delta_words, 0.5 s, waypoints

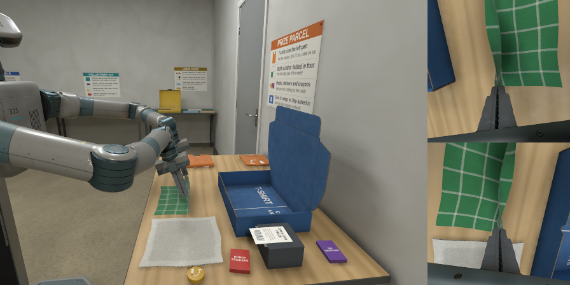R -117 458 886, 31 95 4, 94 -31 13, 2. L -141 461 1119, 30 95 5, -94 30 -13, 2. Base. Camera 1302, 0 26 97, 100 -1 0

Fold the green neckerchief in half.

R left 56 down 22 near 4 tipaway 2 tipright 13 close 2 L left 51 down 21 near 4 tipaway 2 tipright 13 open 1 B500500500
